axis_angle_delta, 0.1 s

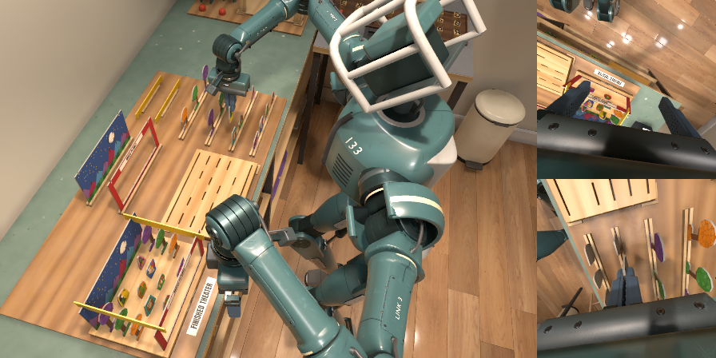R 407 -293 149, -1 -1 -100, 97 -25 0, 2. L 350 327 328, 0 0 -100, 0 100 0, 110. Base. Camera 314 617 1046, -2 -58 -81, -100 -1 4

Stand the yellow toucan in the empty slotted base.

right position: 2.0 5.0 -0.7; rotation: 0.82 -0.56 -0.06 0.4; gripper: 0.0
left position: 0.0 0.0 0.0
base: 0.0 0.0 0.0
